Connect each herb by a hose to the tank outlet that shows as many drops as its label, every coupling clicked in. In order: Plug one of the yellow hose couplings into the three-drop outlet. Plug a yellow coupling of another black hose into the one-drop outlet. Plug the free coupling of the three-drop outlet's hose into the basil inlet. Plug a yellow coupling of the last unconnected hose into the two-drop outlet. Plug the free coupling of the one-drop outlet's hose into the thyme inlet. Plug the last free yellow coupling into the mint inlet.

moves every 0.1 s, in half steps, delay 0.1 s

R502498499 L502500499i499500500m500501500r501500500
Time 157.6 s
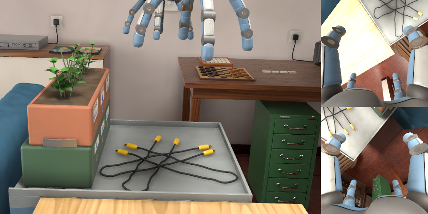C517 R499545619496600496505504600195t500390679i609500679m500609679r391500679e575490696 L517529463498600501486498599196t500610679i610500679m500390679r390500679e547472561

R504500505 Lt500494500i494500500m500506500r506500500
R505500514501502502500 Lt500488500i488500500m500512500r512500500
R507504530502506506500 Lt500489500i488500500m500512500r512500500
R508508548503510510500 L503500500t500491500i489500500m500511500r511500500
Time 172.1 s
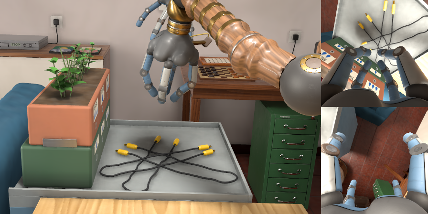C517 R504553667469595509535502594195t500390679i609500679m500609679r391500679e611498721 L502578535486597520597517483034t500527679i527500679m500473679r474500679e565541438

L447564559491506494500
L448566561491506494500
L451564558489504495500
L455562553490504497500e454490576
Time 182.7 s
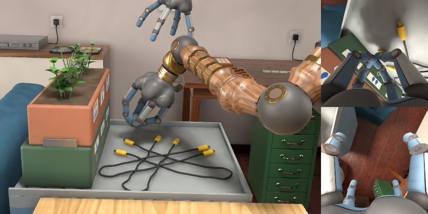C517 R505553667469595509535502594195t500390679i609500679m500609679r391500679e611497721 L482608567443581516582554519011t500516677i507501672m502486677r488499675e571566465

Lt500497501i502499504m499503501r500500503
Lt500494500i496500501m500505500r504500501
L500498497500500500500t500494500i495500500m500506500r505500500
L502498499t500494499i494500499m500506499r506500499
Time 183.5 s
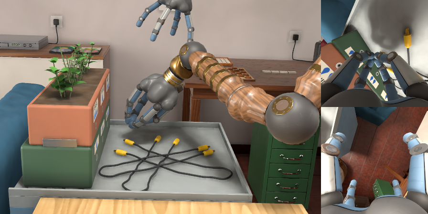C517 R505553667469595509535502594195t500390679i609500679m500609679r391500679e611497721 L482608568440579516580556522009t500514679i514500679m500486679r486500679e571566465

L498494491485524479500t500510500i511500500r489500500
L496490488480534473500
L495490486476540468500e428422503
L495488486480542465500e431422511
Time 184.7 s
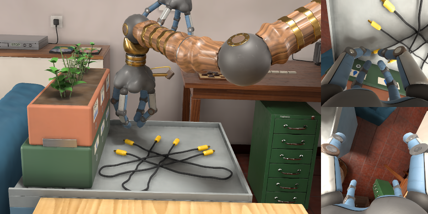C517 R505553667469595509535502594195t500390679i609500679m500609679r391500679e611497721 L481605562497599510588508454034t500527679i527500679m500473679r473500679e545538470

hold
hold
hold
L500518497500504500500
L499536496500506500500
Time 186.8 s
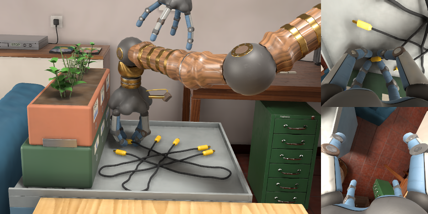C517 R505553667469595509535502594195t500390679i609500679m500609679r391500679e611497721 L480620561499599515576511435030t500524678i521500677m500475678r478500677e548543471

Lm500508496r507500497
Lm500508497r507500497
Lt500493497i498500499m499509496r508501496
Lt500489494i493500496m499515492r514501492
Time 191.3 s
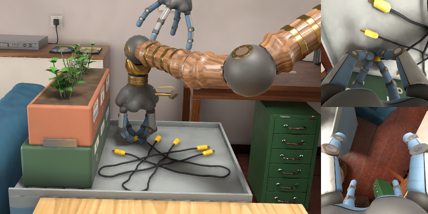C517 R505553667469595509535502594195t500390679i609500679m500609679r391500679e611497721 L484619566498599515576511435032t500527678i524500677m500476678r475499678e549544471

Lt500504501i506500502m499493502r494501502
Lt500501500m500498500r499500500
L500496497t500499500
L502492499m500502500
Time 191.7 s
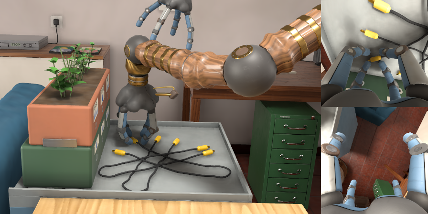C517 R505553667469595509535502594195t500390679i609500679m500609679r391500679e611497721 L484619566499599515576511435043t500531679i530500679m500469679r469500679e549544471

L502486499t500497500i497500500m500503500r504500500
L499476498t500497499i495500498m500504498r505500498
L493464498499502498500t500491496i486500494m500513494r514500494
L483456497494506499500t500498499i496500498m500504498r503500498e473464515
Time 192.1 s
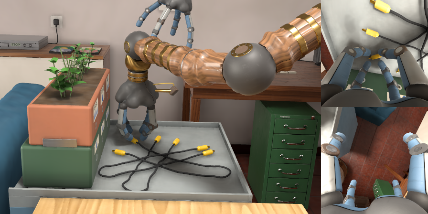C517 R505553667469595509535502594195t500390679i609500679m500609679r391500679e611497721 L484614566499599515575511435033t500527678i525500677m500474677r475500677e548542471

L476452498493508500500t500493497i489500495m500511495r511500495e468456521
L478458501494508499500t500503502i506500503m500495503r494500503e474462522
L486468501497506500500t500499500i498500500m500502500r502500500
L493482498498504501500t500493496i490500495m500510495r510500495
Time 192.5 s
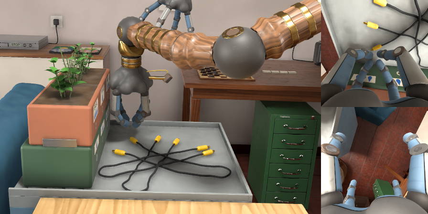C517 R504553667469595509535502594195t500390679i609500679m500609679r391500679e611497721 L479605566500599511572508431028t500525677i522500677m500478676r478500676e542534474

Lt500502501i505500502m500496502r495500502
Lt500504503
Lt500507504
Lt500506501i508500502m500492502r492500502
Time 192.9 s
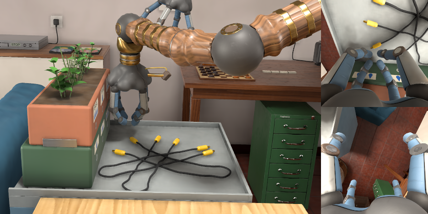C517 R505553667469595509535502594195t500390679i609500679m500609679r391500679e611497721 L479605566500599511571508430031t500526679i525500678m500475678r475500678e542534474

L506504498t500509500i510500501m500490501r491500501
L510508497
L510510497
L510508497
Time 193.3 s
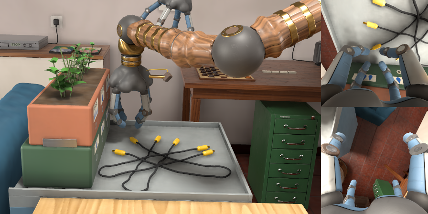C517 R505553667469595509535502594195t500390679i609500679m500609679r391500679e611497721 L480606566500599511571508430049t500534679i534500679m500466679r467500679e543535474

L512508499
L512508499t500498500i497500500m500503500r503500500
L510508497t500495500i495500500m500505500r505500500
L510508497i495500500
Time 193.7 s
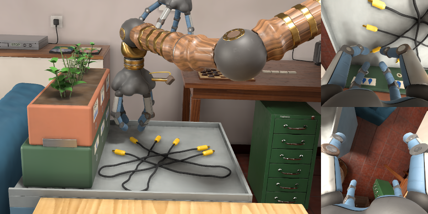C517 R505553667469595509535502594195t500390679i609500679m500609679r391500679e611497721 L482609566500599511571508430046t500533679i533500679m500467679r468500679e544537473

L510508497t500496500i494500500m500505500r505500500
L510506497t500499500i499500500m500501500r501500500
L510506497t500491496i485500493m500515493r515500493
L509508498t500498500i498500500m500502500r502500500
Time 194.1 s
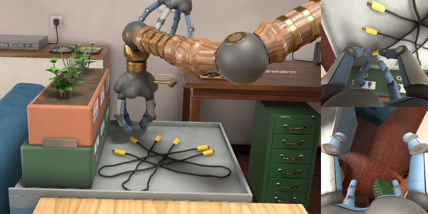C517 R505553667469595509535502594195t500390679i609500679m500609679r391500679e611497721 L484610565500599511571508430036t500528678i527500678m500473678r474500678e545538472

L506504498t500493497i489500495m500511495r511500495
Lt500486492i479500488m500521488r521500488
Lt500500501i499500500m500501500r500500501
Lt500496498i493500497m500507497r507500497
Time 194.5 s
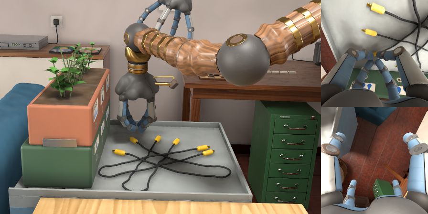C517 R505553667469595509535502594195t500390679i609500679m500609679r391500679e611497721 L485611565500599511571508430009t500516673i511500671m500488671r489501671e545539472

Lt500514506i519500508m500482508r481499508
Lt500515503i521500505m500480505r479500505
Lt500516504m500479506
Li512500502m500488502r488500502
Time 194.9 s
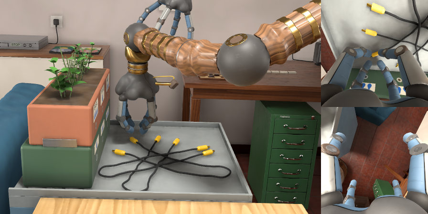C517 R505553667469595509535502594195t500390679i609500679m500609679r391500679e611497721 L485611565500599511571508430045t500533678i531500678m500469678r469500678e545539472

hold
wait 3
Lt500495500i496500500m500505500r505500500
hold
Lt500495500i496500500r505500500
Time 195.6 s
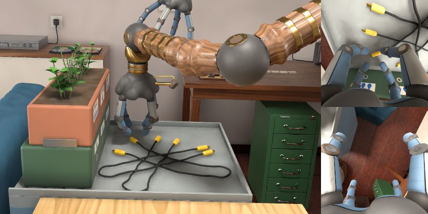C517 R505553667469595509535502594195t500390679i609500679m500609679r391500679e611497721 L485611565500599511571508430049t500534679i534500679m500466679r466500679e545539472

Lt500495500i495500500m500505500r505500500
Lt500495500m500505500r505500500
Li495500500
Lt500492496i488500495m500512495r512500495
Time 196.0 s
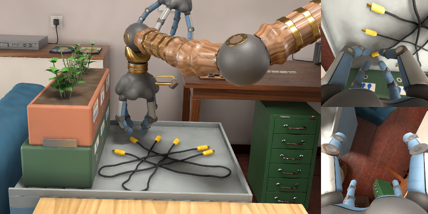C517 R505553667469595509535502594195t500390679i609500679m500609679r391500679e611497721 L485611565500599511571508430037t500528679i529500679m500472679r472500679e545539472

Lt500499500i498500500m500501500r501500500
hold
hold
Lt500500501i501500501m500499501r499500501
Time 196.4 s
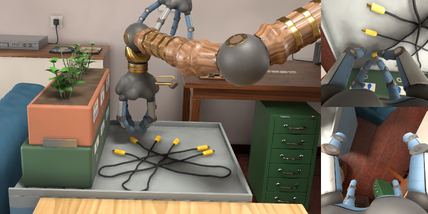C517 R505553667469595509535502594195t500390679i609500679m500609679r391500679e611497721 L485611565500599511571508430031t500525679i525500678m500475678r475500678e545539472

Lt500491496i488500494m500513494r513500494
Lt500498500i498500500m500502500r502500500
Lt500493497i491500496m500509496r510500496
Lt500485492i480500488m500520488r520500488
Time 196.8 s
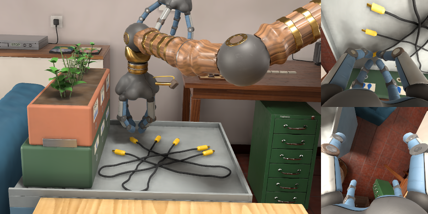C517 R505553667469595509535502594195t500390679i609500679m500609679r391500679e611497721 L485611565500599511571508430022t500521678i521500677m500480677r480500677e545539472

Lt500499500i500500501m500501500r501500500
Lt500505502i506500503m500494503r494500503
Lt500510504i512500506m500489506r488499506
Lt500508503i510500504m500490504r489500504
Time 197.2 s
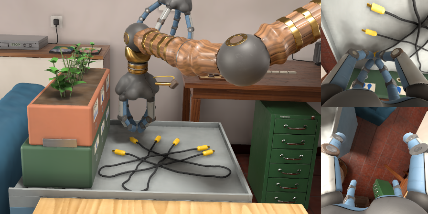C517 R505553667469595509535502594195t500390679i609500679m500609679r391500679e611497721 L485611565500599511571508430020t500520677i519500676m500481676r481500676e545539472

Lt500506502i507500503m500492503
Lr495500501
hold
Li501500500m500499500
hold
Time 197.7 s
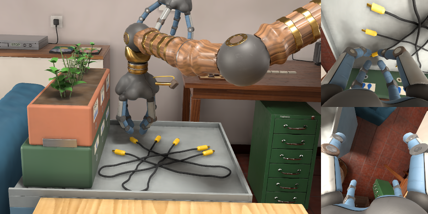C517 R505553667469595509535502594195t500390679i609500679m500609679r391500679e611497721 L485611565500599511571508430033t500526679i526500679m500474679r474500678e545539472

hold
L502514499
L502528499
L503534498
L500532497e501506512
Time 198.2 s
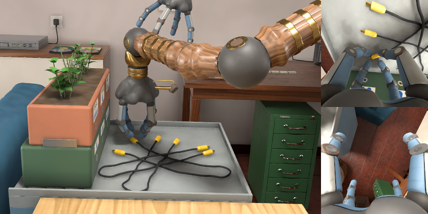C517 R505553667469595509535502594195t500390679i609500679m500609679r391500679e611497721 L485616566500599511571508430033t500526679i526500679m500474679r474500679e546541473

L500524500500500500500
L498516501
L500510500500502500500
L500506497500506500500
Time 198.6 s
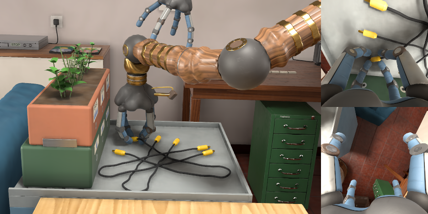C517 R505553667469595509535502594195t500390679i609500679m500609679r391500679e611497721 L484620566500599511571508430032t500526679i526500679m500475678r474500679e546541475

L499506496500520500500m500498502
L497504492500530500500t500497500i497500500m500500502r502500501
L498504494503522498500t500495500i495500500m500502501r504500500
L500504497509510496500t500494500i495500500m501503501r505500500
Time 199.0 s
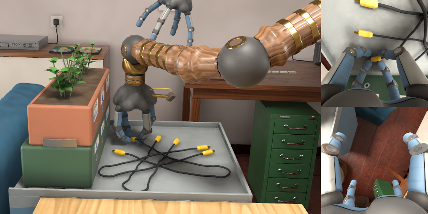C517 R505553667469595509535502594195t500390679i609500679m500609679r391500679e611497721 L483620566501599512559509420030t500525679i525500679m499476678r475500679e546540474

Lt500498499i499500499m501500500r502500499
Lt500495498i494500498m501505498r506500498
L502504499500500500500t500492496i490500495m501511495r511500495
Lt500490495i488500494m501513494r513500494
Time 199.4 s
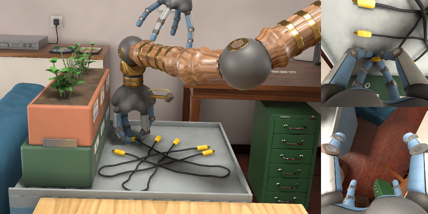C517 R505553667469595509535502594195t500390679i609500679m500609679r391500679e611497721 L483620566503599515558511419027t500522679i518500677m499476678r479500678e546541473

Lt500491496
L504504499i496500498
L502498499500500500500
hold
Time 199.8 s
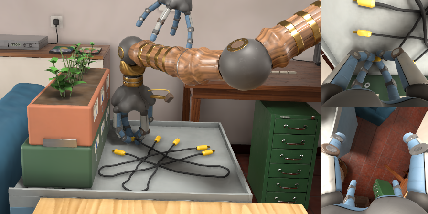C517 R505553667469595509535502594195t500390679i609500679m500609679r391500679e611497721 L483620565502599515558511419024t500522679i511500673m501478678r480499678e546541473

hold
hold
Lr509501495
L503500498t500494496i502500501m498508496r506501496
L504502499t500499498i509500503m498501499r500501499
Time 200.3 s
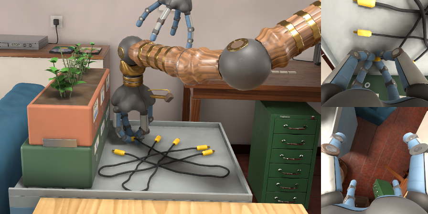C517 R505553667469595509535502594195t500390679i609500679m500609679r391500679e611497721 L483620566502599515558511419024t500522679i511500673m502478677r481499677e546541473

L504504499t500504499i515500505m498496501r494501501
Lt500504501i514500505m499495502r493501502
Lt500504501m499495502r493501502
Lt500504502m500496502r496500501
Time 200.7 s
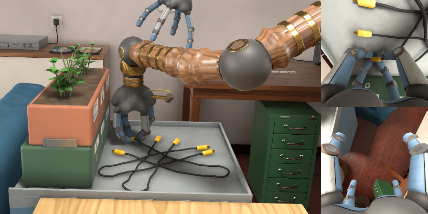C517 R505553667469595509535502594195t500390679i609500679m500609679r391500679e611497721 L483620566502599515558511419030t500524678i524500678m500475678r476500678e547541473

Lt500505502m500498501
L503500498m500500499r497500501
Lt500505502m500501500
Lt500505502
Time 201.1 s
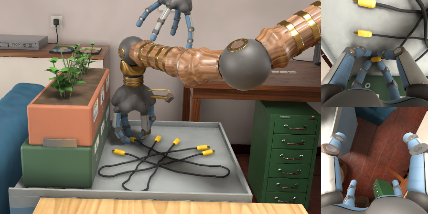C517 R505553667469595509535502594195t500390679i609500679m500609679r391500679e611497721 L483620566502599515558511419033t500525678i526500679m500473679r473500679e547541473

L502494496m500501500
L502486496t500505502
L499474498500498500500t500502500r500501500
L494462499497496500500t500498499r501500500
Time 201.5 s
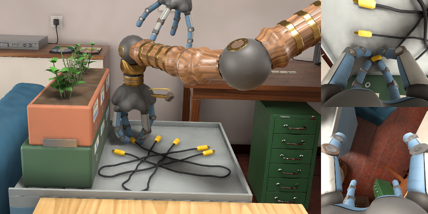C517 R504553667469595509535502594195t500390679i609500679m500609679r391500679e611497721 L483618566502599515558511419037t500530680i526500679m500473679r472500679e546540473

L491452502496494501500t500497499
L487448502494492502500
L488456501496494501500e479468515
L490466500497496500500t500499500
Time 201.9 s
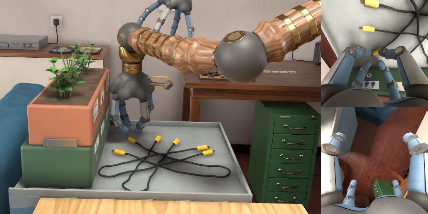C517 R505553667469595509535502594195t500390679i609500679m500609679r391500679e611497721 L480608566501599512562509422035t500527679i526500679m500473679r473500679e543535474

L494482499497496500500
hold
L503498498
hold
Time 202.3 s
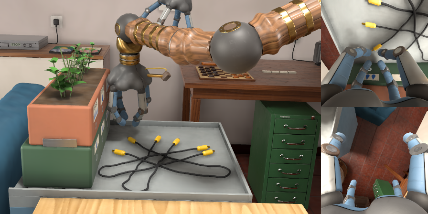C517 R504553667469595509535502594195t500390679i609500679m500609679r391500679e611497721 L479605566501599510564507423034t500527679i526500679m500473679r473500679e542533475

hold
hold
L500498497
hold
L502498496
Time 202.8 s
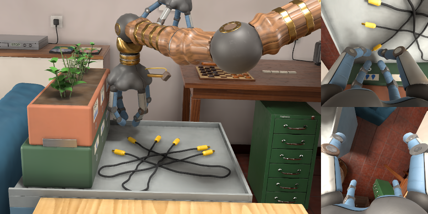C517 R505553667469595509535502594195t500390679i609500679m500609679r391500679e611497721 L479605566501599510564507423034t500527679i526500679m500473679r473500679e542533475

hold
hold
hold
L509518498500492500500
L517538500500482500500
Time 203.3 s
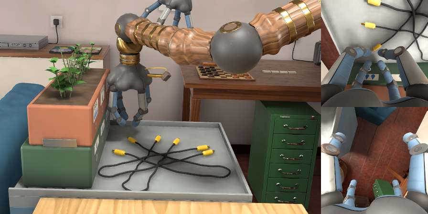C517 R505553667469595509535502594195t500390679i609500679m500609679r391500679e611497721 L479605566501599510564507424034t500527679i526500679m500473679r473500679e542534475

L522544499501480502500
L519542499501480502500
L513540498
L506536498500496500500
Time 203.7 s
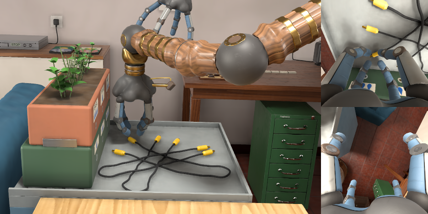C517 R505553667469595509535502594195t500390679i609500679m500609679r391500679e611497721 L483615566499599511575508434034t500527679i526500679m500473679r473500679e546541475

L500526500
L500516503e495498511
L500508500500502500500
L502506496500504500500
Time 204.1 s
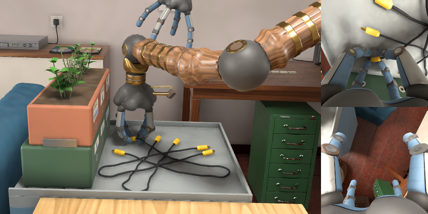C517 R505553667469595509535502594195t500390679i609500679m500609679r391500679e611497721 L483620567499599511575508434033t500527679i526500679m500474678r473500679e546541476

L502504496500508500500
L500504497502510499500t500498500i497500500m500503500r503500500
L497504500507508500500t500496500i495500500m500505500r505500500
L496502501513506501500m500501500
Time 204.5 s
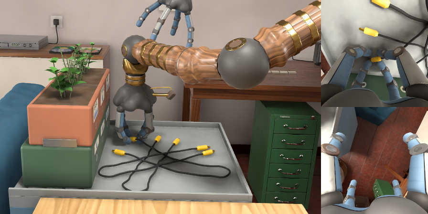C517 R505553667469595509535502594195t500390679i609500679m500609679r391500679e611497721 L483620566500599511571508430031t500525678i526500679m500474679r475500679e546541475

L493496498506522501500t500500499i498500499m500503499r501500500
L492490493496538501500t500498498i495500497m500507496r504500497
L495490494496530501500t500495497i492500495m500512494r509501495
Lt500493497i491500495m500510495r510500494
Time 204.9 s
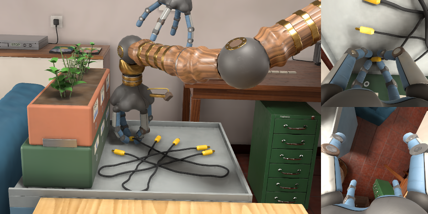C517 R504553667469595509535502594195t500390679i609500679m500609679r391500679e611497721 L481619566502599513557509419026t500523678i520500677m500478678r478500678e545539476

Li495500498m500505498r507501497
Lt500496498i500500501m499504498r505500497
Li502500501r504501498
Lm499502499
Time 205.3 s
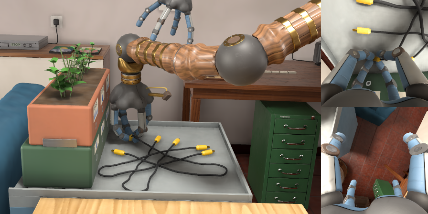C517 R505553667469595509535502594195t500390679i609500679m500609679r391500679e611497721 L481618566502599513556509417020t500522677i515500675m501482676r480499677e545539475

hold
Lt500495498i498500499m499504498r506502497
L500498500t500490496i492500496m499510495r513501494
L500500503t500488494i488500493m499514492r516501491
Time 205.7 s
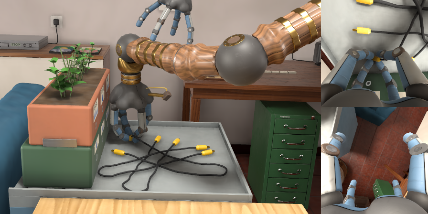C517 R505553667469595509535502594195t500390679i609500679m500609679r391500679e611497721 L481619566502599513556509417020t500522677i515500675m501482675r480499677e545539476

L498500504
L498500504t500488494i493500496m498514492r515502491
L497500502
L498500501
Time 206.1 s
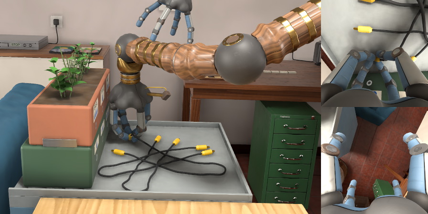C517 R505553667469595509535502594195t500390679i609500679m500609679r391500679e611497721 L480619567502599513556509417018t500520677i510500672m503483675r482497676e544539477

Lt500487493i491500495m497516491r518503490
Lt500487492i488500493m497518489r521503488
Lt500485491i486499491m497520487r523503486
hold
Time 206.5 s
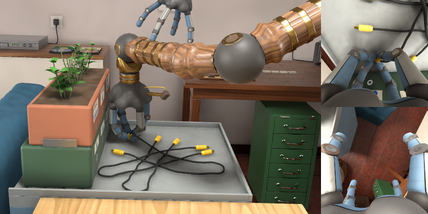C517 R505553667469595509535502594195t500390679i609500679m500609679r391500679e611497721 L480619567502599513556509417014t500518677i509501672m503485675r482498676e544539477

hold
hold
hold
hold
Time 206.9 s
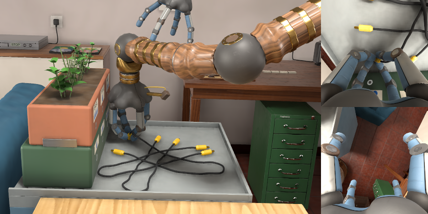C517 R505553667469595509535502594195t500390679i609500679m500609679r391500679e611497721 L480619567502599513556509417013t500518676i509501672m503485675r482497676e544539477

hold
hold
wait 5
Lt500487492m495519488r524503485
hold
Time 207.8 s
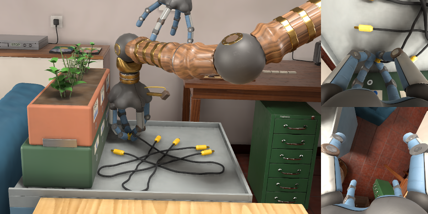C517 R505553667469595509535502594195t500390679i609500679m500609679r391500679e611497721 L480619567502599513556509417013t500518676i509501672m503485675r482497676e544539477

hold
L502500499
hold
L501502502
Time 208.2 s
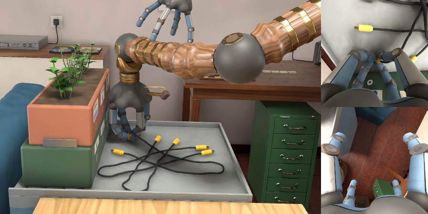C517 R505553667469595509535502594195t500390679i609500679m500609679r391500679e611497721 L480618568502599513556509417013t500518676i509501672m503486675r482497676e544539477

L502500503
L502498503
L501494504
L501486504500498503500
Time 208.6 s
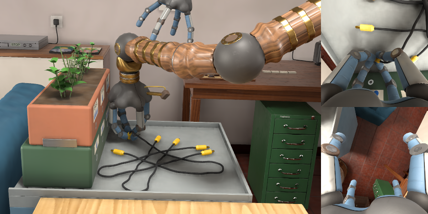C517 R505553667469595509535502594195t500390679i609500679m500609679r391500679e611497721 L480618568502599513556509417013t500518676i509501672m503486675r482497675e544539478

L502476503501492504500
L506470501502480509500e501496484
L507468502503470515500e507500475
L507472502505460521500
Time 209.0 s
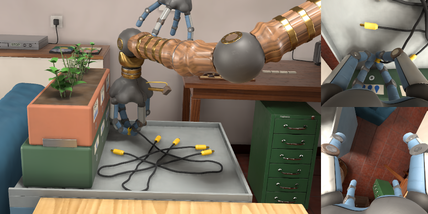C517 R504553667469595509535502594195t500390679i609500679m500609679r391500679e611497721 L480613570496599513564513424013t500518676i509501672m503486675r482497675e544538474

L507476502508452521500
L508482504512450523500
L506486505513450525500
L508492504516452525500i487498491r524504485
